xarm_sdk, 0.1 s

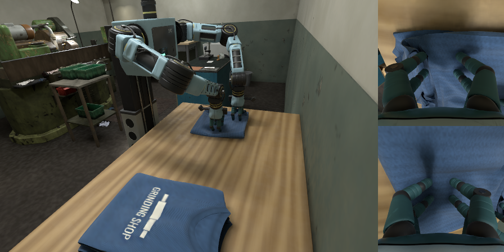R 360 28 25, -1 25 -97, -6 97 25, 29, tips 19 -23 131, 19 23 131, -19 23 131, -19 -23 131. L 434 170 38, -1 20 -98, 6 -98 -21, 50, tips 19 33 131, 19 -33 131, -19 -33 131, -19 33 131. Base. Camera 633 -865 536, -39 79 -47, 91 41 -6
right.set_servo_cartesian([360.3, 28.5, 25.4, 165.7, 0.1, -176.2])
right.set_gripper_position(224)
right.move_thumb(18.8, -22.6, 130.9)
right.move_index(18.6, 23.0, 131.0)
right.move_middle(-18.6, 23.0, 131.0)
right.move_ring(-18.6, -22.5, 131.1)
left.set_servo_cartesian([433.9, 169.9, 37.6, -168.2, 0.0, 3.8])
left.set_gripper_position(381)
left.move_thumb(18.9, 33.2, 131.4)
left.move_index(18.6, -33.1, 131.0)
left.move_middle(-18.6, -32.9, 131.2)
left.move_ring(-18.6, 33.3, 131.1)
base.move(0.0, 0.0, 0.0)

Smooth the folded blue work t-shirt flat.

right.set_servo_cartesian([359.9, 29.1, 21.2, 165.3, 0.1, -176.3])
right.set_gripper_position(250)
right.move_thumb(18.8, -26.4, 131.9)
right.move_index(18.6, 23.3, 131.4)
right.move_middle(-18.6, 23.3, 131.4)
right.move_ring(-18.6, -26.2, 132.2)
left.set_servo_cartesian([433.1, 185.5, 37.0, -168.2, 0.1, 3.8])
left.move_thumb(18.1, 33.0, 130.6)
left.move_index(18.6, -33.5, 131.8)
left.move_middle(-18.6, -33.4, 131.3)
base.move(0.0, 0.1, 0.0)
